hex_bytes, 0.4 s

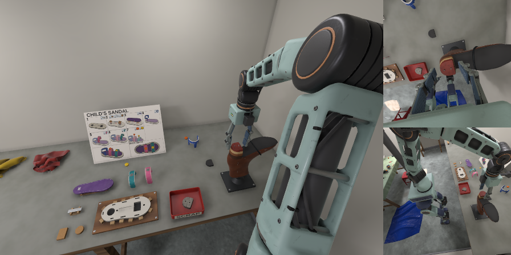R 195 501 537, 0 100 0, 97 0 23, 68. Base. Camera 783, 0 61 79, 100 0 0

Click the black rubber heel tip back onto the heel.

85F7D3678800800800818800800800
